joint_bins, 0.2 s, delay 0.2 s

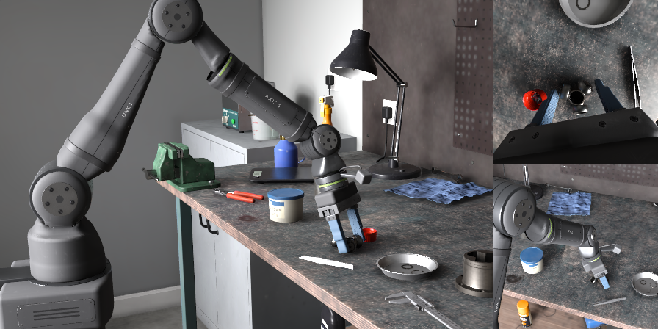R joints 0 40 88 -20 39 -122, 616 -53 878, 24 -22 -95, -69 -73 0, 71. Camera 153 -1451 1360, 17 96 -21, 98 -18 -3

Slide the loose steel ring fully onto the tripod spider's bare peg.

128 128 128 128 128 128 73
